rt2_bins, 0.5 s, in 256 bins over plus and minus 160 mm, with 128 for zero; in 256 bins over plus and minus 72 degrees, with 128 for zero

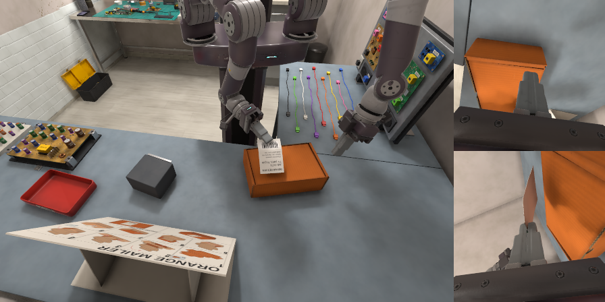R 428 26 158, 81 52 -26, -30 -1 -95, 0. L 487 240 155, 12 -27 -96, 99 8 10, 0. Base. Camera 913 -120 659, -66 2 -75, 4 100 -2

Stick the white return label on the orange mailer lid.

0 131 151 129 128 128 132 255 128 128 128 128 128 128 255 128 128 128
